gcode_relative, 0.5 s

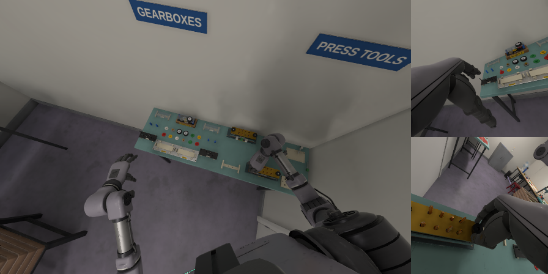R 241 -345 87, 1 1 -100, -59 81 0, 24, tips 15 27 124, 22 66 126, 5 66 125, -11 40 66, -27 38 59. L 436 276 231, 21 -9 -97, -94 24 -23, 96, tips 15 12 123, 26 -105 124, 5 -106 125, -16 -106 122, -40 -102 103. Base. Camera 213 -19 933, 34 -12 -93, -35 -94 0

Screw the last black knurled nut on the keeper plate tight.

T1 G91 G1 X-0.9 Y0.6 Z-0.5 A0.0 B0.2 C-36.8 S5.4
T1 M100 (thumb) 1.1 13.6 -4.3
T1 M100 (index) -0.9 -6.1 -2.2
T1 M100 (middle) 0.0 -3.8 -2.5
T1 M100 (ring) 0.0 0.1 -4.6
T1 M100 (little) 0.0 0.0 -3.5
